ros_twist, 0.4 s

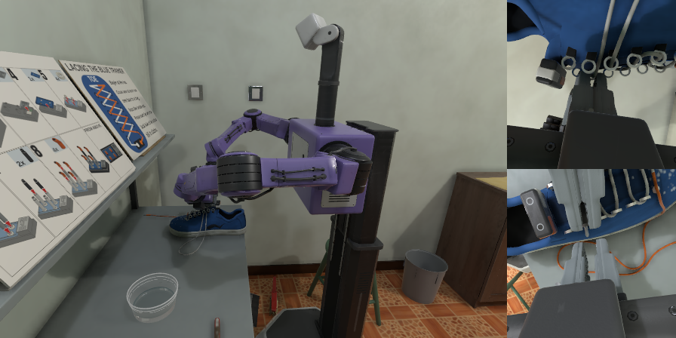R 434 -142 102, 8 35 -93, 98 -21 0, 12. L 445 -96 113, -24 -73 -63, 97 -23 -11, 4. Base. Camera 379 862 567, -11 -94 -31, -99 10 2

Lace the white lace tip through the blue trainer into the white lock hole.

right_twist: {linear: {x: 0.004, y: 0.015, z: -0.008}, angular: {x: 0.00, y: 0.00, z: 0.00}}
right_gripper: {position: 0.012}
left_twist: {linear: {x: -0.003, y: -0.007, z: -0.002}, angular: {x: 0.00, y: 0.00, z: 0.00}}
left_gripper: {position: 0.000}
cmd_vel: {linear: {x: 0.000, y: 0.000}, angular: {z: 0.000}}
